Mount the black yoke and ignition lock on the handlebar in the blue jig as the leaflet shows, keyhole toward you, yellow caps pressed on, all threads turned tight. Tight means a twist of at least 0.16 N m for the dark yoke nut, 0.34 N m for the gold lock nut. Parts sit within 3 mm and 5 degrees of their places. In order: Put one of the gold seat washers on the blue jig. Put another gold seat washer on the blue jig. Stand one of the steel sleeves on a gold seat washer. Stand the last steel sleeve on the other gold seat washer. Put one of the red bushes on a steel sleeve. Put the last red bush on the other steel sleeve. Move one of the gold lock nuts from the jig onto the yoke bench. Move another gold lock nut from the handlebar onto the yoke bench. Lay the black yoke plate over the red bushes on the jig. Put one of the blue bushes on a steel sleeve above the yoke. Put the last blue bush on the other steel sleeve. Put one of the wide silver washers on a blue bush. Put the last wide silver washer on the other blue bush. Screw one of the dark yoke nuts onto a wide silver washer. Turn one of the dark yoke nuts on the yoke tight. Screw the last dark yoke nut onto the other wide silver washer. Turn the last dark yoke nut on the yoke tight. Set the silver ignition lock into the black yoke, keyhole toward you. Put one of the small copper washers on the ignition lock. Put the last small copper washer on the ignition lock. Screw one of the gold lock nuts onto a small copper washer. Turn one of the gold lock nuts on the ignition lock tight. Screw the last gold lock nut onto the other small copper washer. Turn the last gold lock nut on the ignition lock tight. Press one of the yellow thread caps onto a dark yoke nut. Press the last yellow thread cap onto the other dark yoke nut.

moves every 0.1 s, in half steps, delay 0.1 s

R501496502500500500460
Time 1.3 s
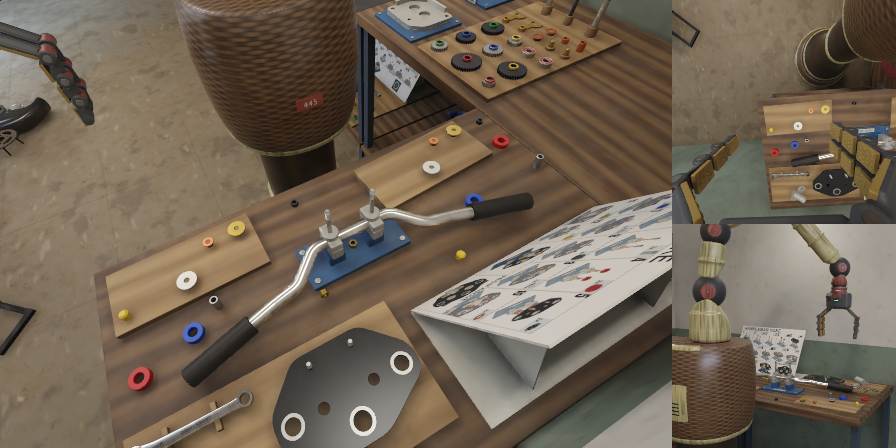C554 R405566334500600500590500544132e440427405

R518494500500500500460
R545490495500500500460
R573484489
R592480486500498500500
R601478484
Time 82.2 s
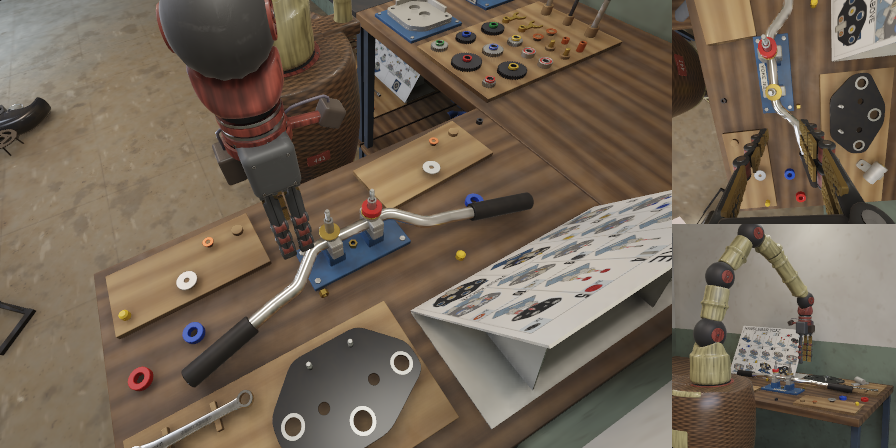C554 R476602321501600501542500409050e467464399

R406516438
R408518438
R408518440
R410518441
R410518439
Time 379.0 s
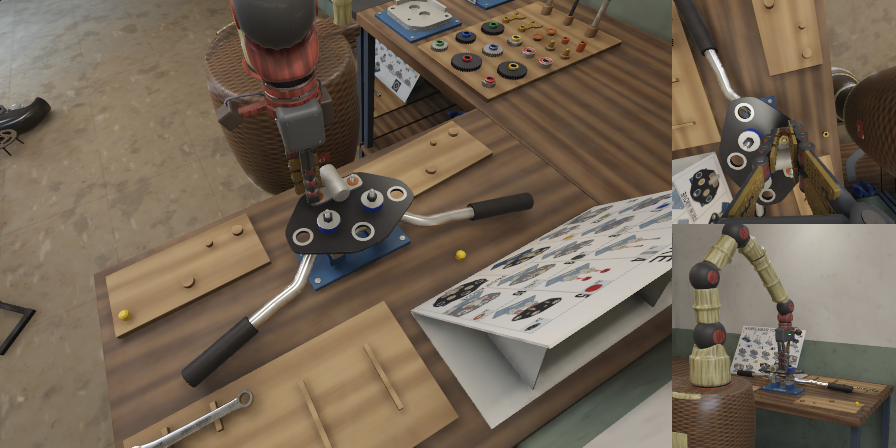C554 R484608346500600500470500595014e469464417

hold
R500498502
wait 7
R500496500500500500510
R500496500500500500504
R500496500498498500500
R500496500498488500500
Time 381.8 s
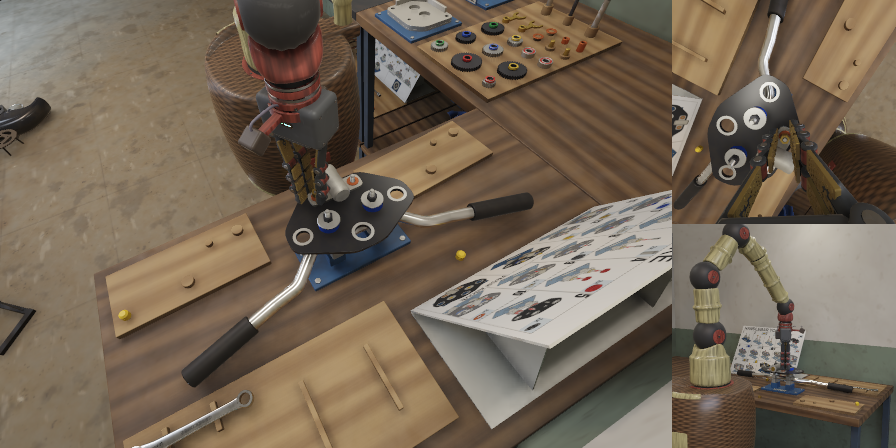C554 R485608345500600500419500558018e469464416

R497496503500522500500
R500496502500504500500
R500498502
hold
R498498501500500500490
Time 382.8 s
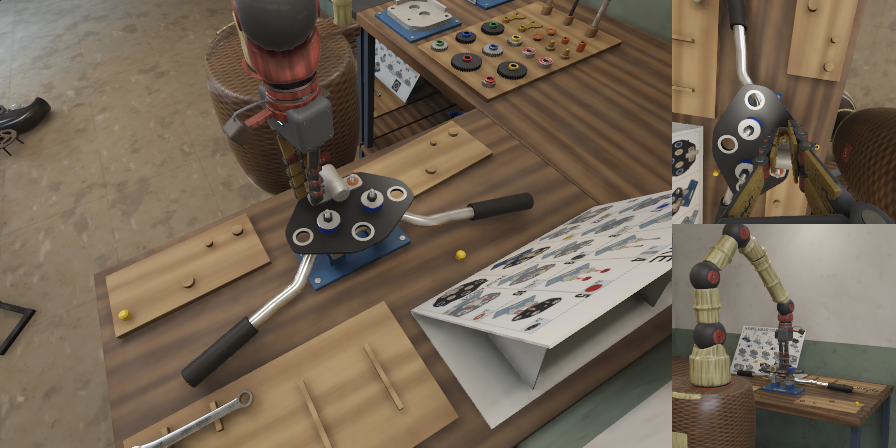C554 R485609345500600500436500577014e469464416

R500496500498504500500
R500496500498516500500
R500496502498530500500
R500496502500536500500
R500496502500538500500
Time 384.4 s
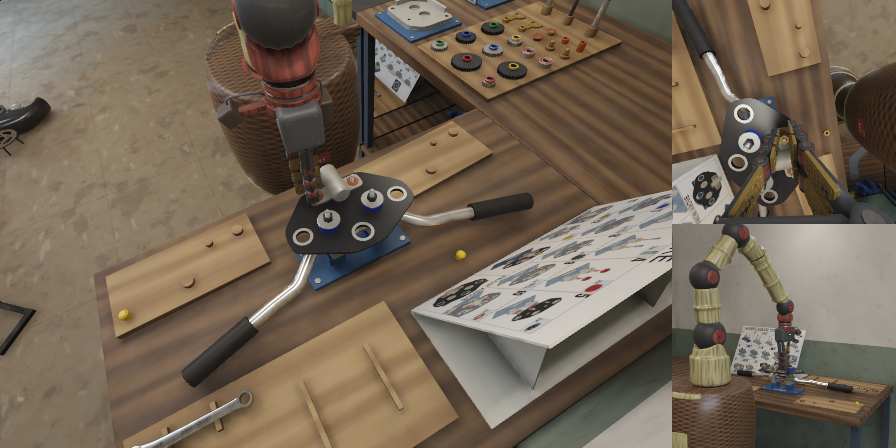C554 R484609346500600500470500595016e469464417

R503498497500424498500
R503498495500406500500
R505498497500402500500
R505496497500402500500
R504496499499408498500
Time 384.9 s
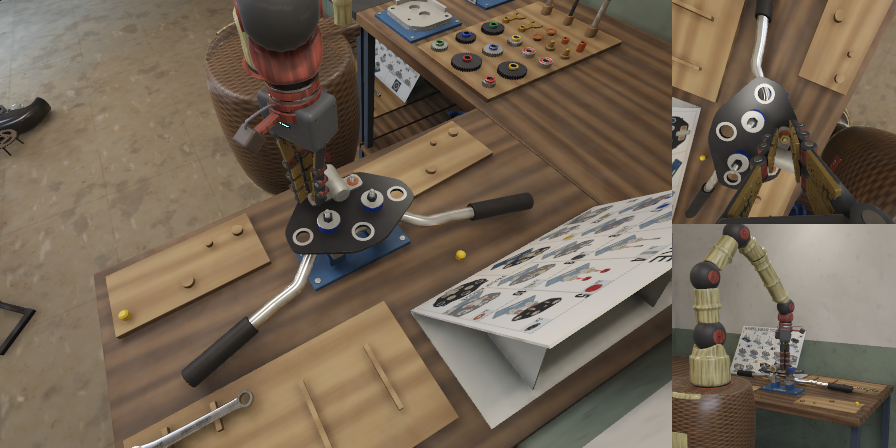C554 R485609345500600500415500553018e469464416

R504498501499440498500
R501498502500476500500
hold
hold
R498498501500502500490
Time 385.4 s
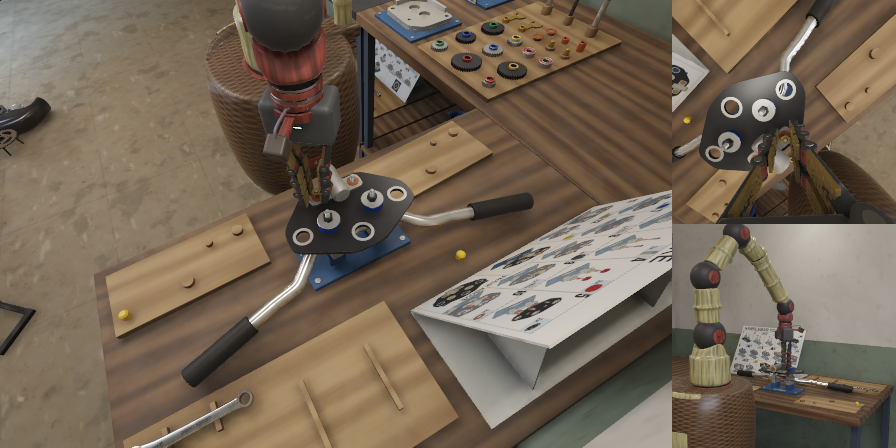C554 R486608345500600500402500520018e469465415

hold
hold
R500496502500502500500
R500496502500504500500
R497496503498512500500
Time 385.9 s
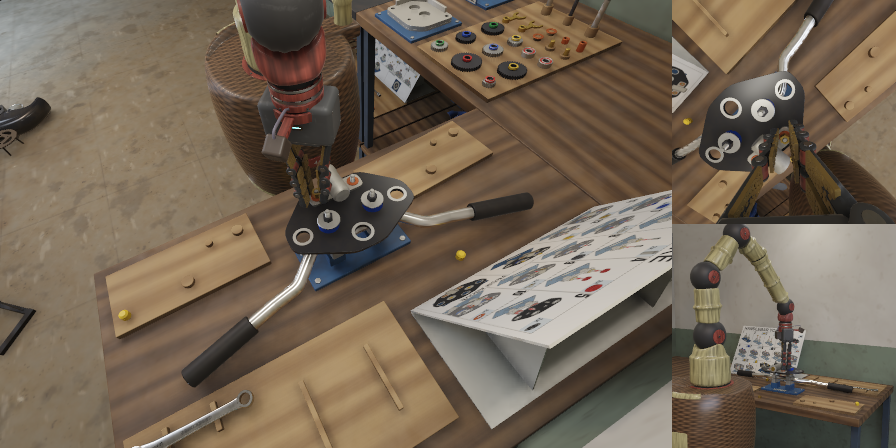C554 R486609345500600500402499522015e469465415

R497496503498542500500
R495496505500576500500
R495496505500596500500
R494496507500600500500
R496496507500600500500
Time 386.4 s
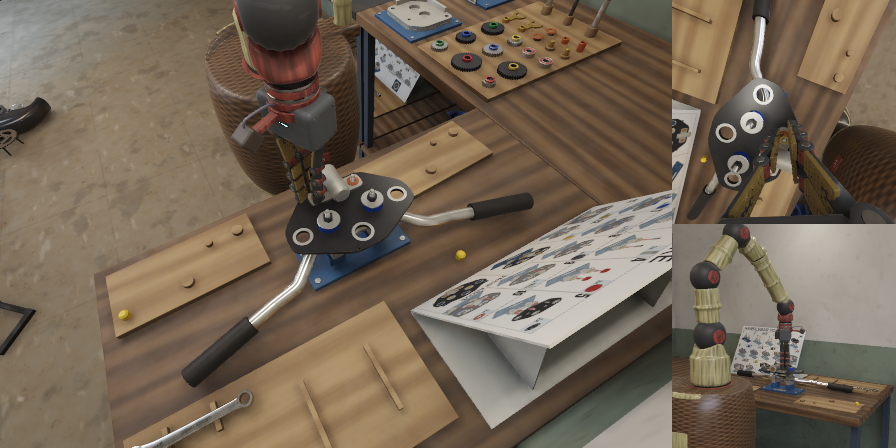C554 R485609345500600500427500569013e469464416

R496496507500594500500
R499496506500560500500
R500496502500524500500
hold
hold
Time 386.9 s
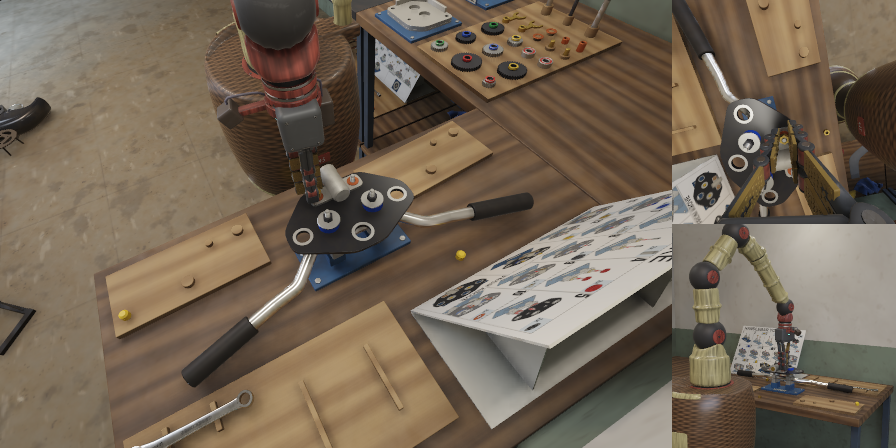C554 R484609346500600500472500596013e469464417

R500496500498500500510
R500496500498500500505
R500496500500496500500
R500496500500488500500
R500496498500458500500
R502498499500424498500
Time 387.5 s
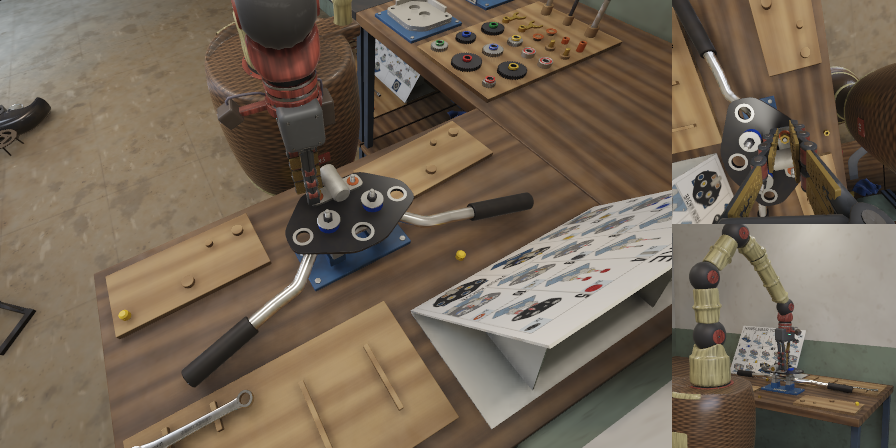C554 R484608346500600500469500595021e469464417

R503498497500404498500
R505498497500400500500
R505496497500402500500
R506496499500410498500
R504498501500442498500
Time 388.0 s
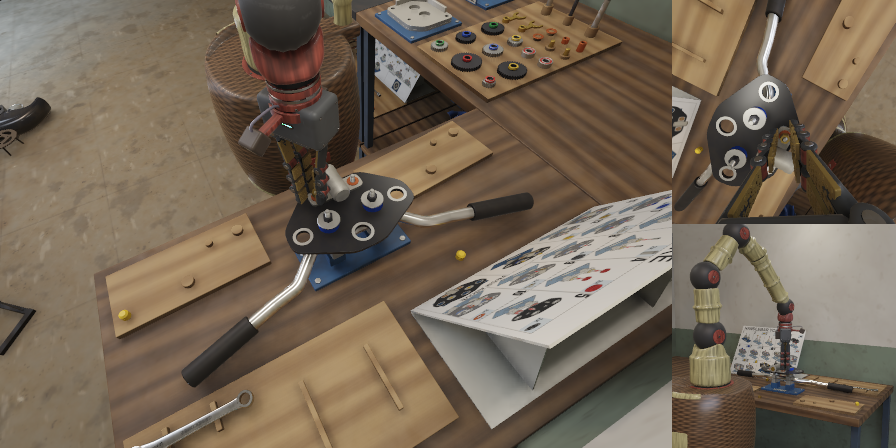C554 R486609345500600500411499545018e469464416

R500498502498476500500
hold
hold
R500498502500502500490
hold
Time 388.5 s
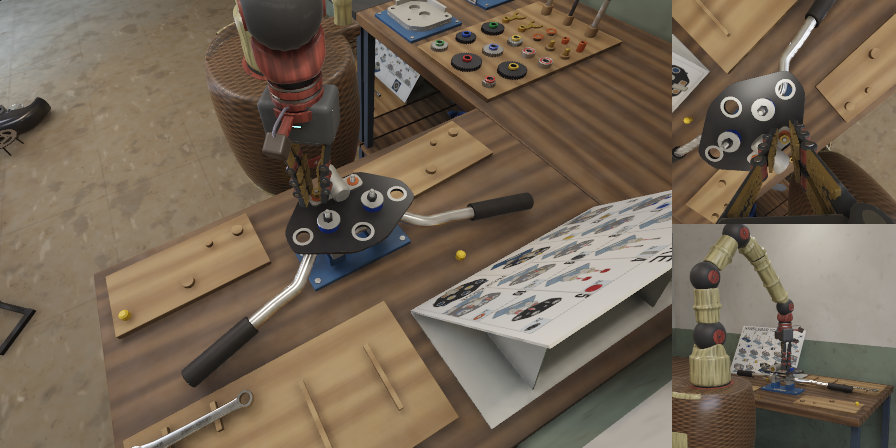C554 R486609345500600500402500520018e469464416

hold
R498496501500502500500
R498496501500504500500
R498496501500512500500
R498496501500542500500
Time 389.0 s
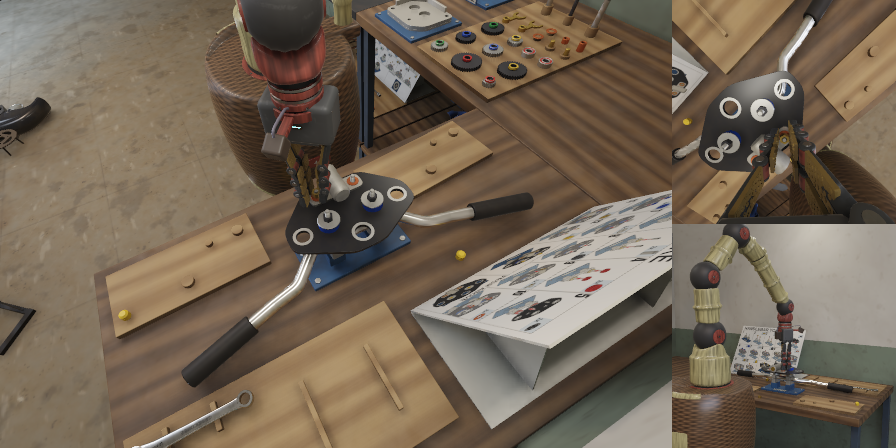C554 R486609345500600500402500522014e469465416

R495496503500576500500
R493496504500596500500
R493496504498600500500
R494496507498600500500
R495496505500592500500
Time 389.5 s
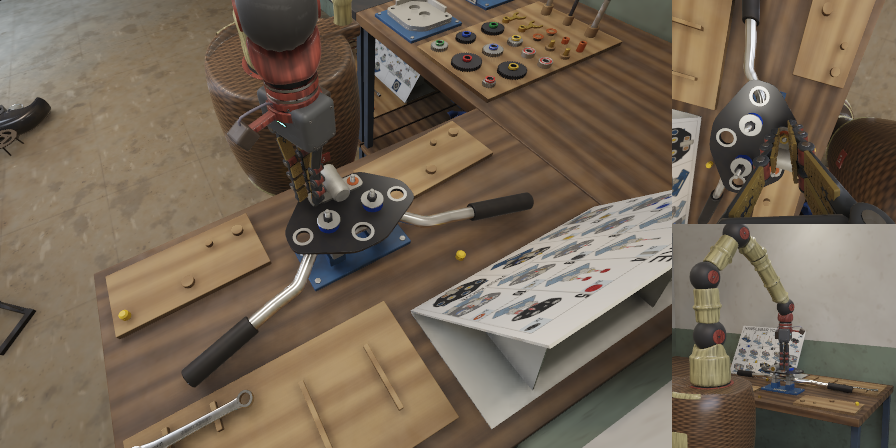C554 R485609346500600500434500575013e469464416

R497496503500560500500
hold
R498496500500506500500
hold
hold
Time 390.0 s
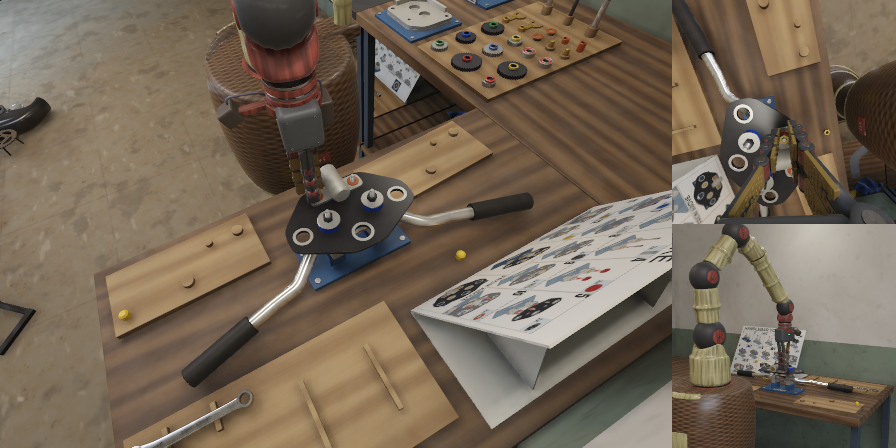C554 R484609346500600500472500596013e469464417

R498496500500498500510
R498496500498498500505
R498496500498496500500
R500496500500488500500
R500498500500456500500
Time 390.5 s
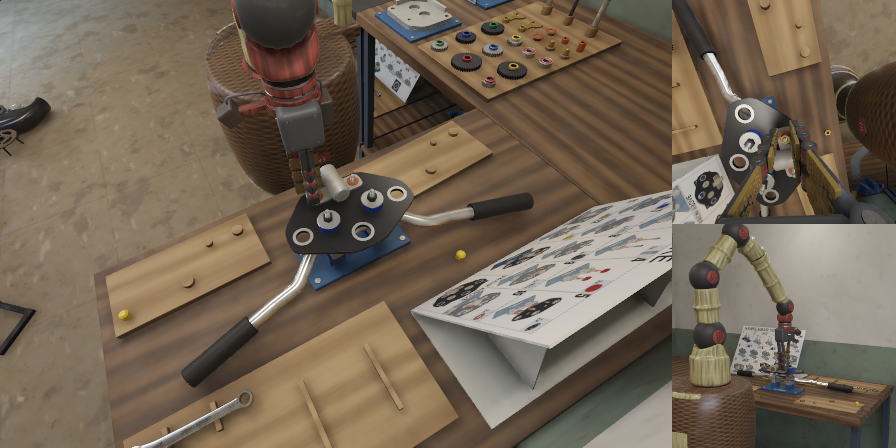C554 R484609346500600500471500596022e469464417

R503498497500422500500
R503498497500404500500
R505496497500402500500
R505496497500402498500
R504496499500408498500
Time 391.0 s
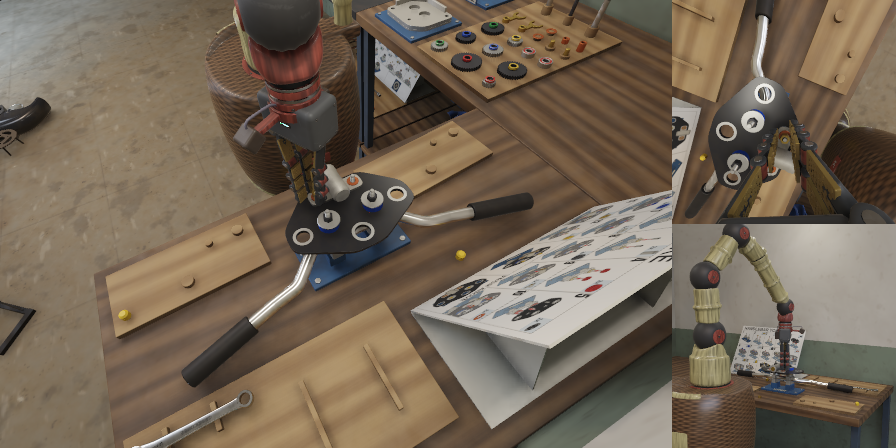C554 R485609345500600500415500553018e469464416

R502498500500442500500
R501498502500476500500
R500498502
hold
R498496501498502500490
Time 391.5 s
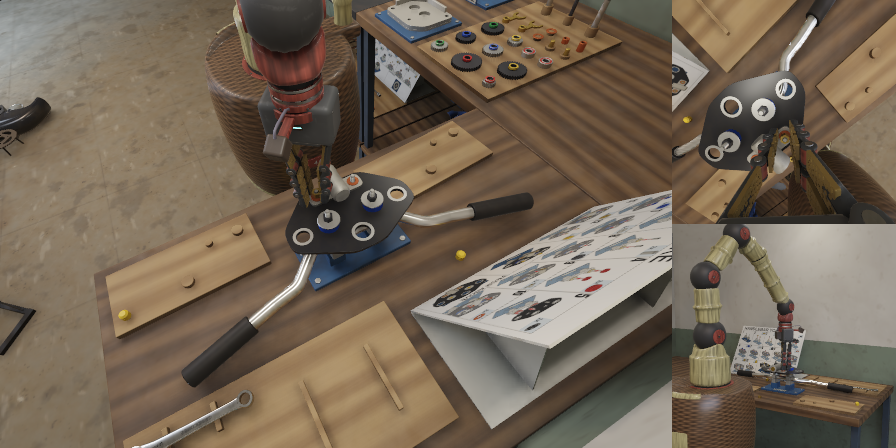C554 R486609345500600500402500520018e469465415

hold
R500498502500502500500
R500498502
hold
R500496500500504500500
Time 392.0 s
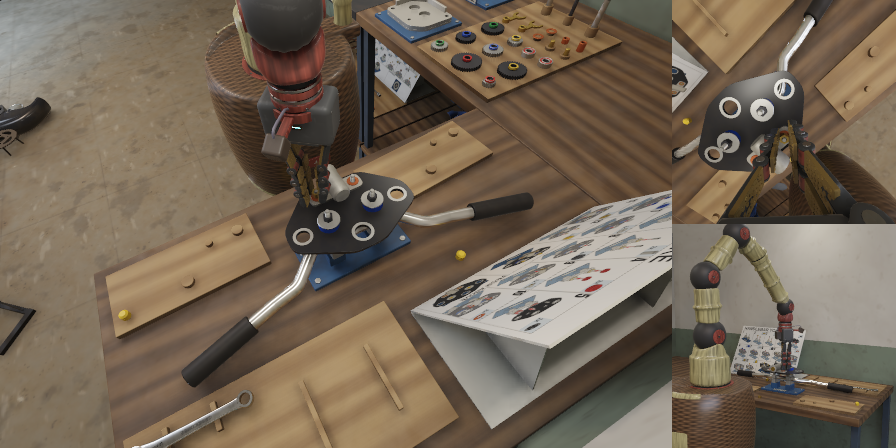C554 R486609345500600500402500521014e469465415

R500496502498512500500
R498496501498542500500
R495496503498576500500
R493496504500596500500
R495496505500600500500
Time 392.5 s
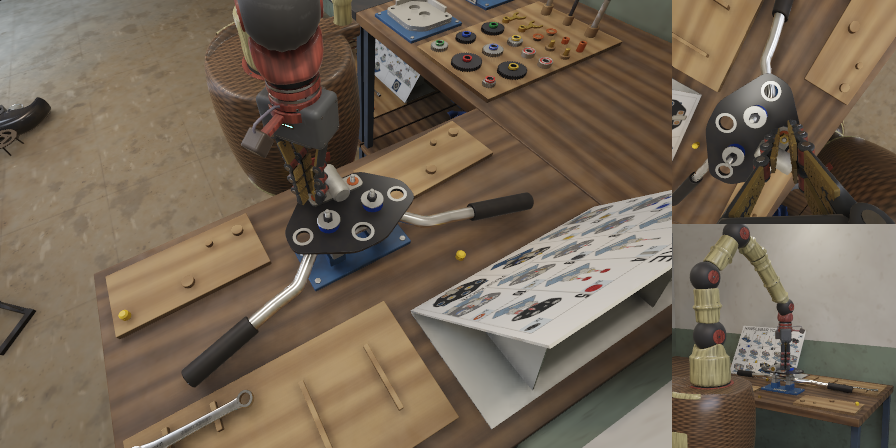C554 R485609345500600500416500555013e469464416

R494496507500600500500
R496496507500594500500
R497496505500560500500
R498496501500524500500
hold
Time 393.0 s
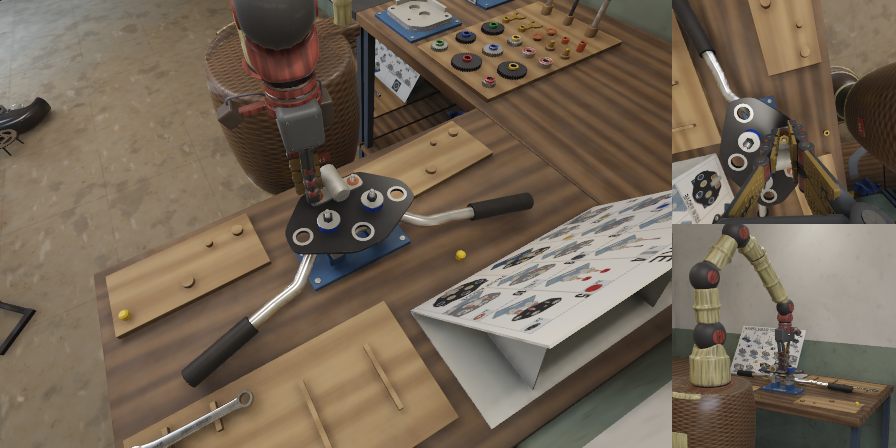C554 R484609346500600500471500596013e469464417

hold
R500496500498500500510
R500496500498500500505
R500496500500496500500
R500496500500488500500
R500496498500456500500
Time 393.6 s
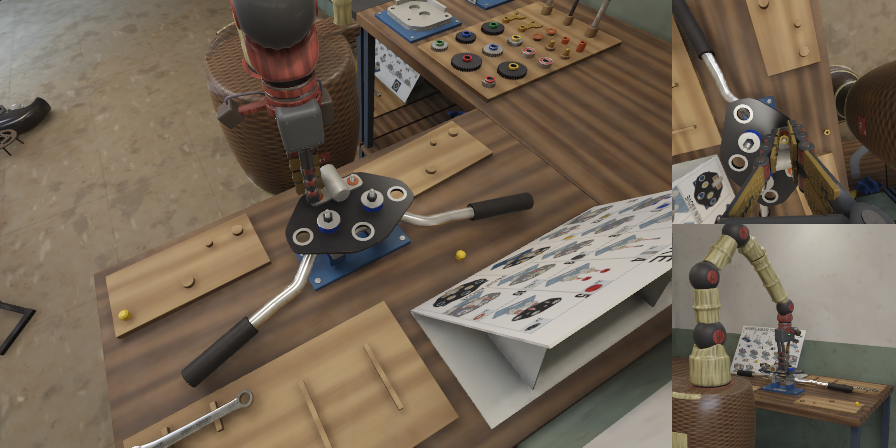C554 R484609346500600500471500596013e469464417

R500498498500424500500
R503498497500406500500
R505498497500402500500
R507496498500400498500
R506496499500408498500
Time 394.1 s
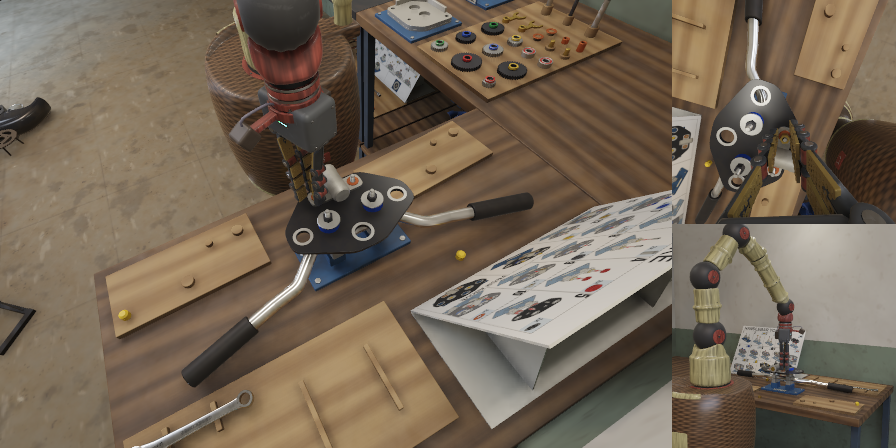C554 R485609345500600500420500560018e469464416

R502498500498442500500
R500498502498476500500
hold
hold
R498498501500502500490
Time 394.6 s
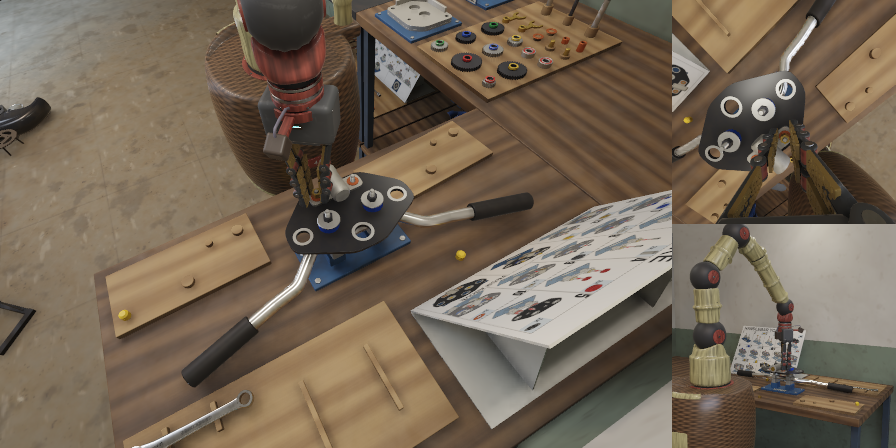C554 R486609345500600500402500520018e469464416

hold
R498496501500502500500
R500496502
R500496502500504500500
R498498501500512500500
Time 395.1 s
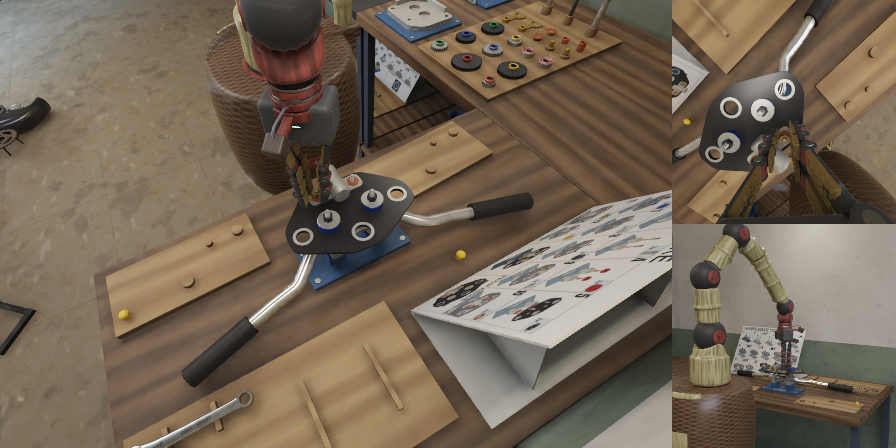C554 R486609345500600500402500521018e469464416

R496498501500542500500
R495498503500576500500
R493498504500596500500
R493498504500600500500
R494498507500600500500
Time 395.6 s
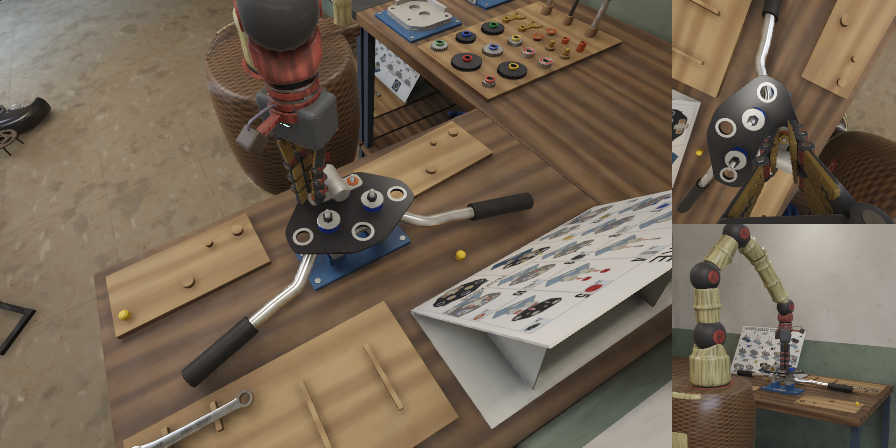C554 R485609345500600500422500562013e469464416

R494496507500592500500
R497496503500560500500
hold
hold
hold
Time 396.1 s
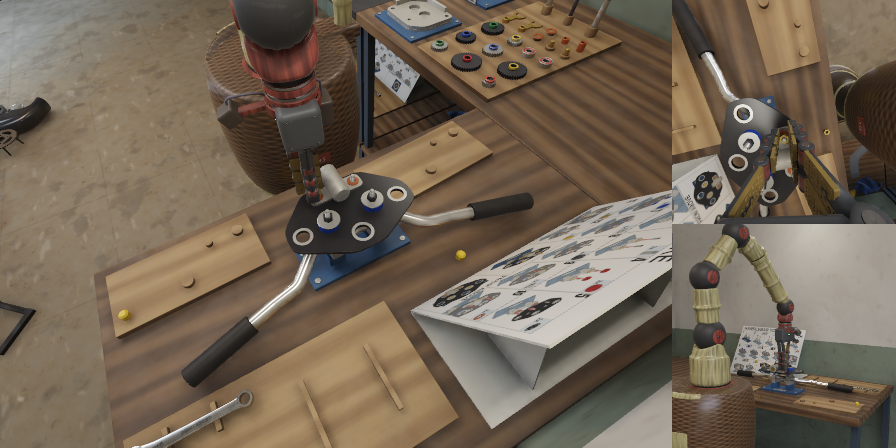C554 R484609346500600500472500596013e469464417

R498496500498500500510
R498496500498500500505
R498496500498496500500
R500496500500488500500
R500496498500456500500
R501498496500424500500
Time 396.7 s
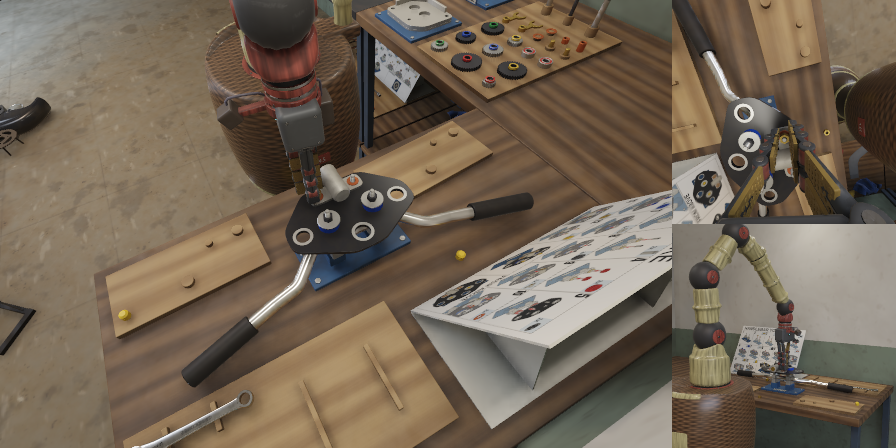C554 R484609346500600500469500595017e469464417

R503498497498406500500
R505498497498402500500
R504498499500402500500
R504498499500408500500
R504498499500440500500
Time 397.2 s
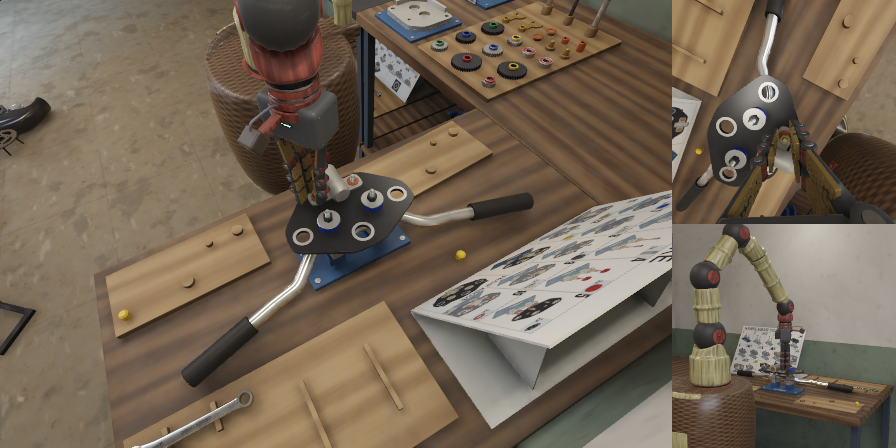C554 R486609345500600500411500546018e469464416

R502496500
hold
hold
R498498501500500498490
hold
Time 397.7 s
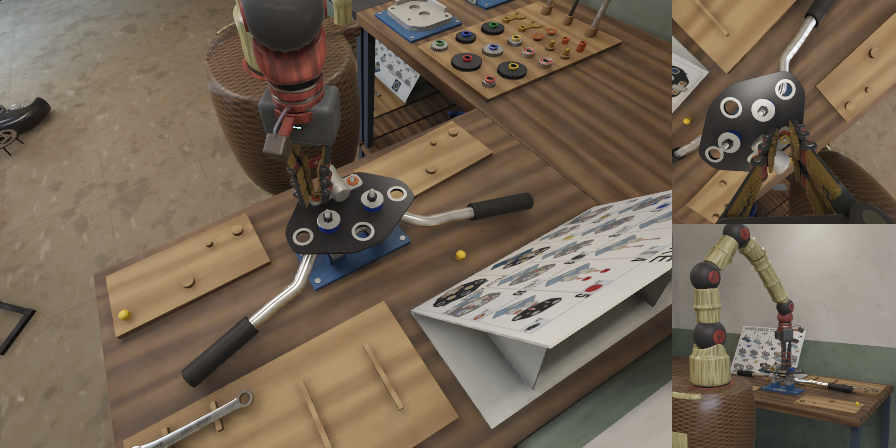C554 R486609345500600500402500521018e469465416

R500498502500502500500
hold
R500496502500504500500
R500496502500512500500
R497496503500542500500
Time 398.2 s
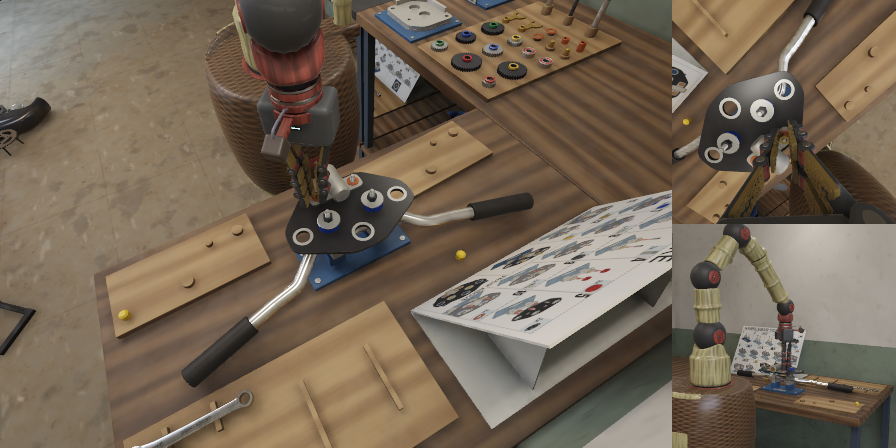C554 R486609345500600500402500522014e469465415

R495496503498576500500
R495496505498596500500
R494496507500602500500
R496496507500602500500
R496496507500594500500
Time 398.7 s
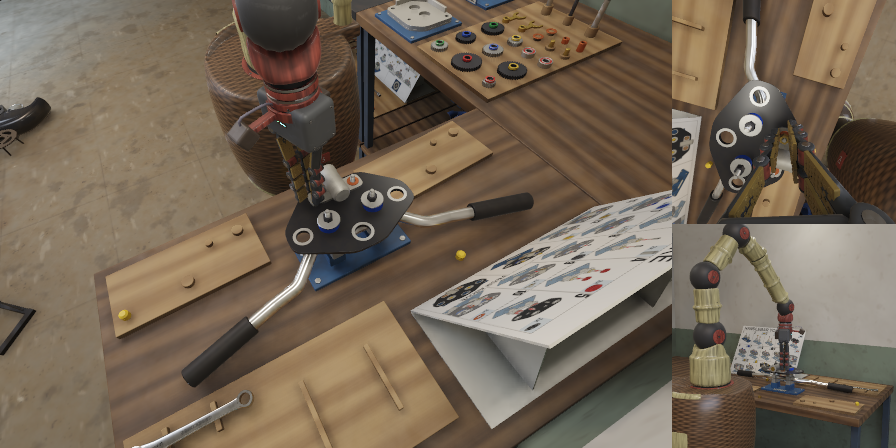C554 R485609345500600500433500575013e469464416

R499496504500560500500
R500496502
hold
R500496500498502500500
hold
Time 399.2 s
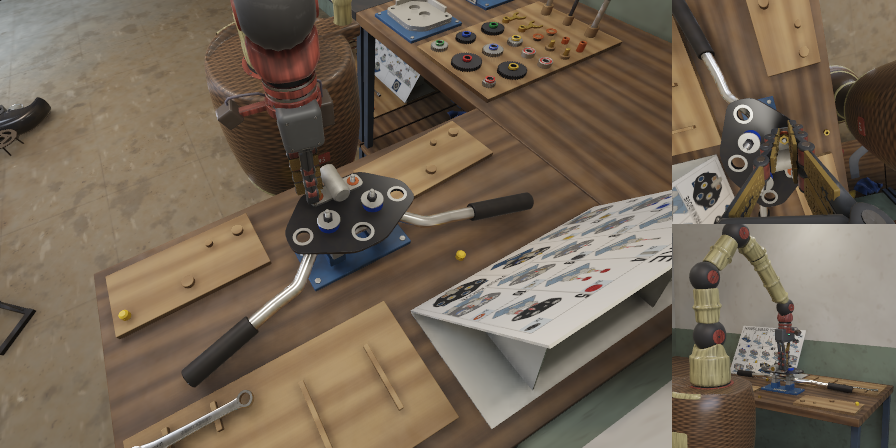C554 R484609346500600500472500596013e469464416

hold
R500496500500500500510
R500496500500498500505
R500496500498496500500
R500496500498488500500
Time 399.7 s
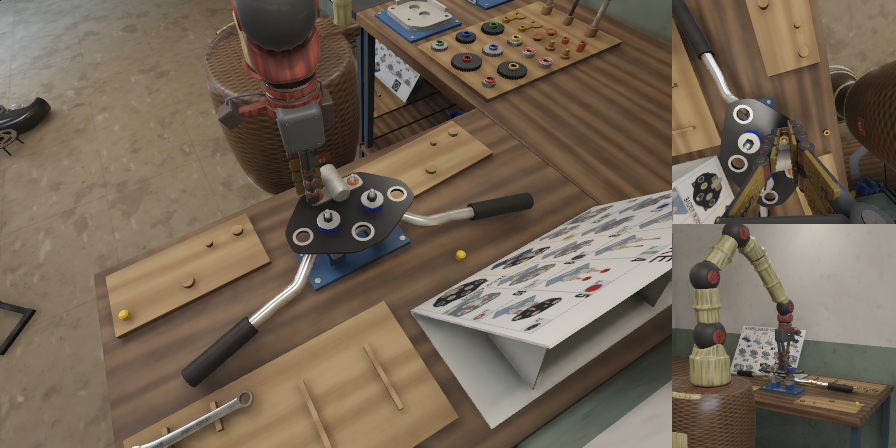C554 R484609346499600500471500596014e469464416

R500496500500458498500
R502498499500424498500
R503498495500406500500
R505498497500402500500
R505496497500402500500
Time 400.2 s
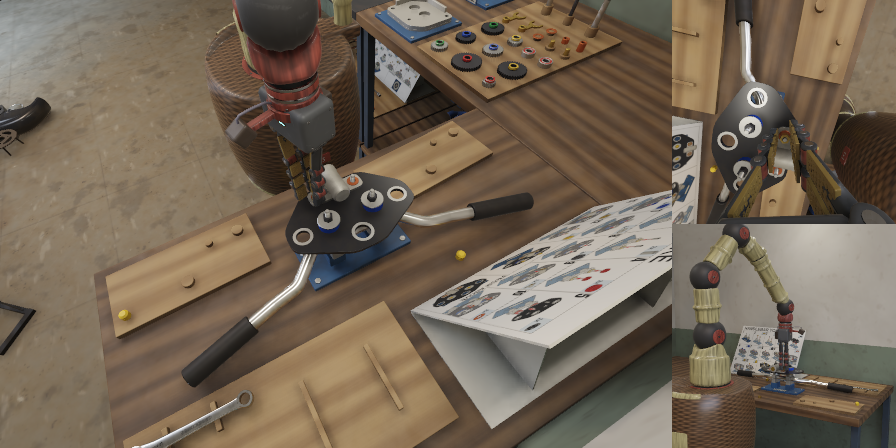C554 R485609345500600500426500567018e469464416

R505496497500408500500
R504498501500440500500
R501498502
hold
R498496501499500498500
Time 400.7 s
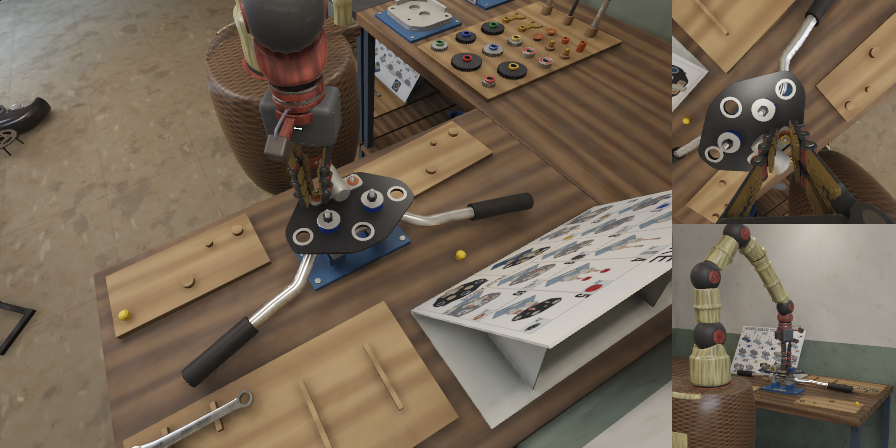C554 R486609345500600500402500521018e470465415

hold
R498498501500500500500
hold
hold
R500496502500500500490
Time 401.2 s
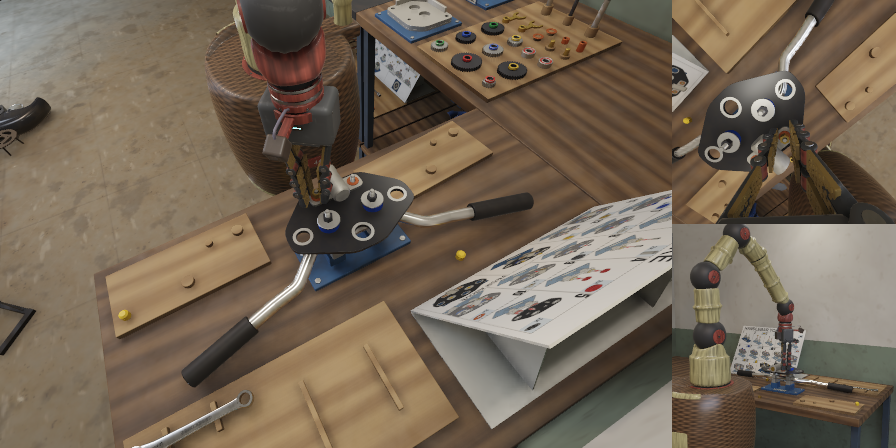C554 R486609345500600500402500521018e469465415

R498496501500502500500
hold
hold
R500498502500502500500
R500498502500512500500
R497496503498542500500
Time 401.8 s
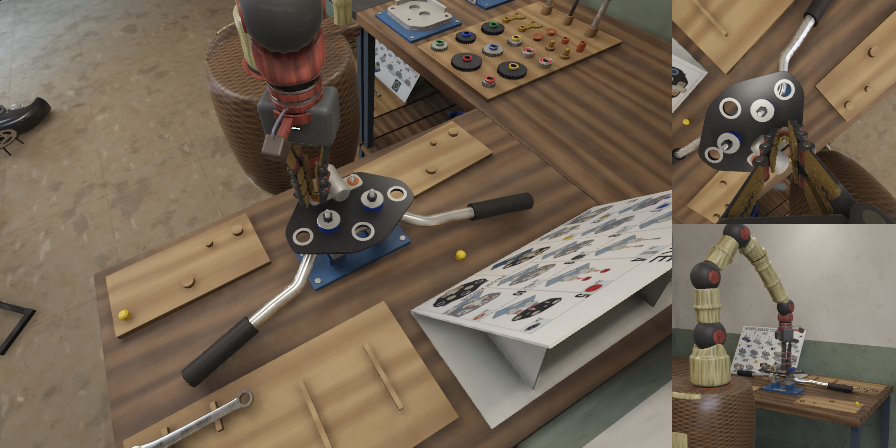C554 R486609345500600500402500522014e469465415

R495496505498576500500
R495496505500596500500
R494496507500600500500
R494496507500600500500
R496496507500594500500
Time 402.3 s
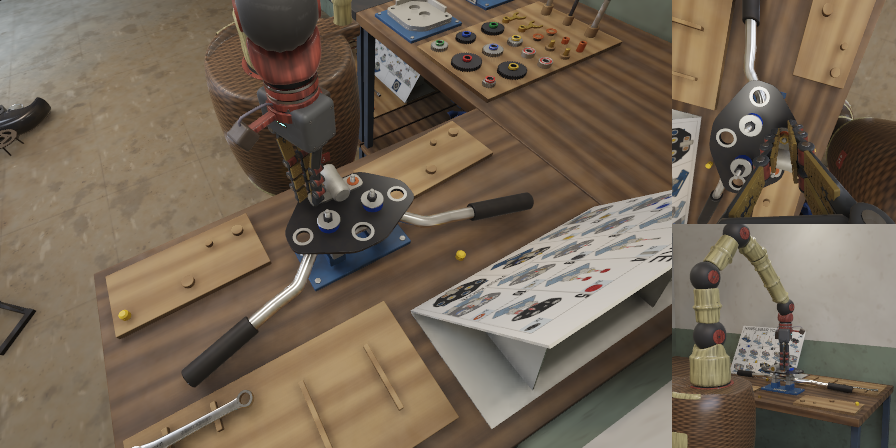C554 R485609345500600500434500575013e469464416

R497496505500560500500
R500496502500524500500
hold
hold
R500496500498500500510
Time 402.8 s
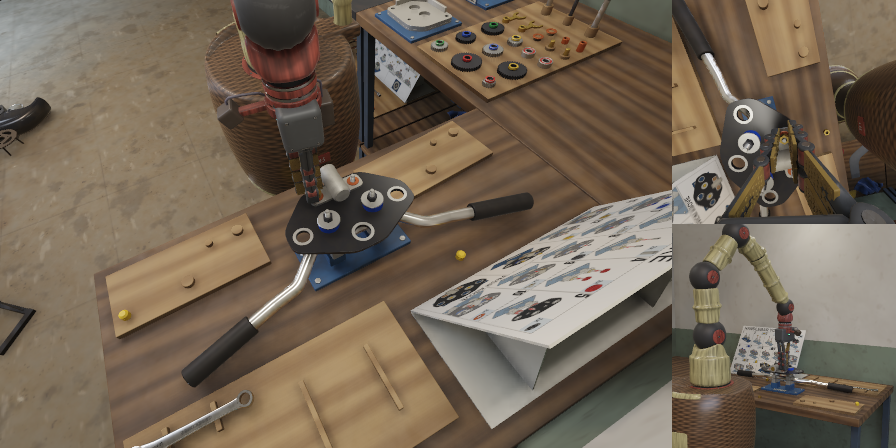C554 R484609346500600500472500596013e469464417

R500496500498500500505
R500496500498496500500
R500496500500488500500
R500496498500456500500
R502498499500424498500
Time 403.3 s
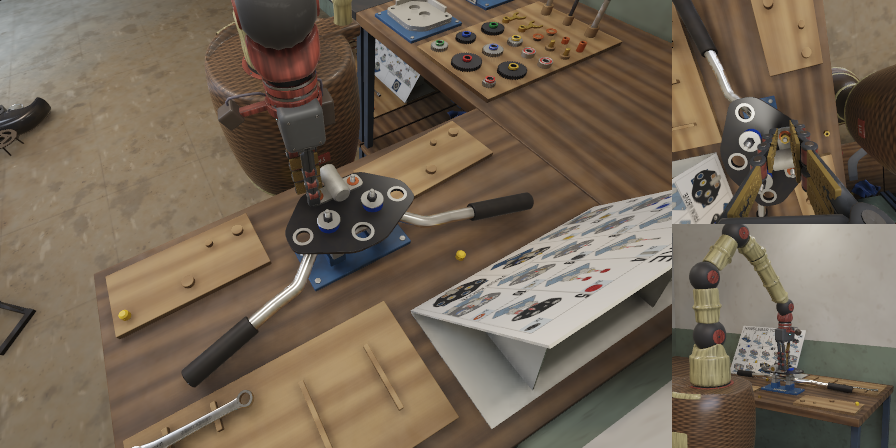C554 R484609346500600500466500594022e469464417

R503498497500406498500
R503498497500402500500
R505498497500400500500
R506498499500408500500
R504496501500442498500
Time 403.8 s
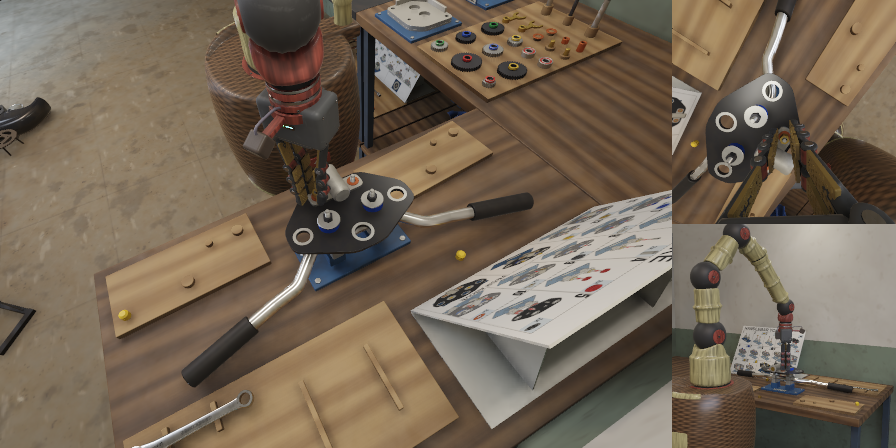C554 R486609345500600500407500537018e469465415

hold
R498496501498496500500
hold
R500498502500500500500
hold
